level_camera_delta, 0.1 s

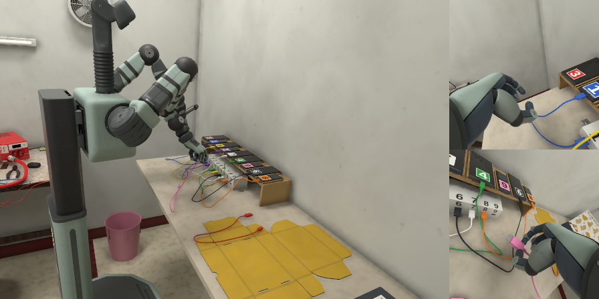R -77 495 1197, 4 99 11, 94 0 -34, 5, tips 16 26 90, 17 50 92, 6 38 53, -8 36 47. L -174 443 1536, 41 87 28, 58 0 -82, 11, tips 15 -23 90, 15 -56 92, 5 -37 62, -9 -34 55. Base. Camera 647, 3 33 94, 100 -8 0

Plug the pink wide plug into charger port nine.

R499499500500500500495t501510496i500489494m500500500r500499501 L499499500500500500501t500500500m500500500r500500500 B501498551
